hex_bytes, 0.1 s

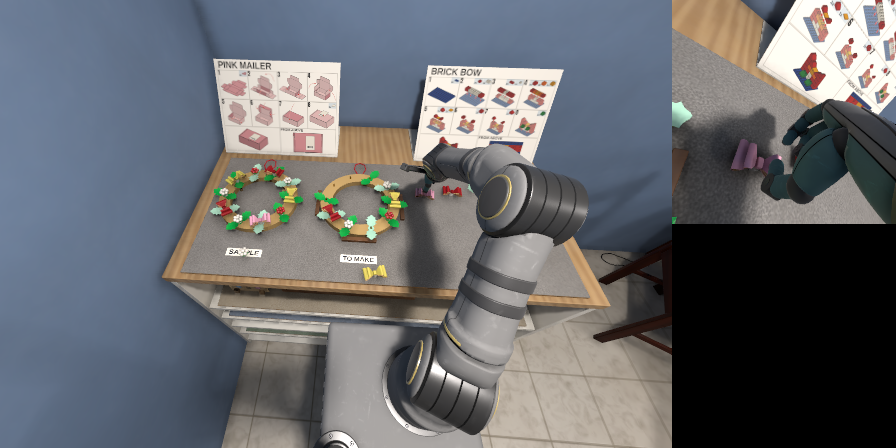R 285 595 567, 0 100 0, 52 0 85, 11, tips 14 23 91, 15 56 91, 6 37 62. Base. Camera 1503, 0 81 58, 100 0 0

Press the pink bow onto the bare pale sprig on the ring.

8068078048037FC71DDEF800800800800800800800800800800800800
